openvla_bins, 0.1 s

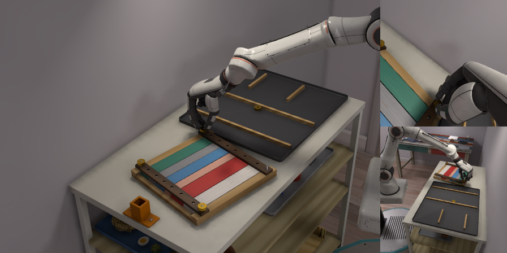R 45 -10 1927, 0 83 56, -83 -31 47, 7, tips 21 51 177, 34 81 178, 9 79 177, -14 57 94, -30 56 85. Base. Camera 1132, -4 -83 -55

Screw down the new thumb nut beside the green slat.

128 128 128 131 145 140 17 128 128 128 128 128 128 128 129 128 128 128 128 128 128 128 128 128 128
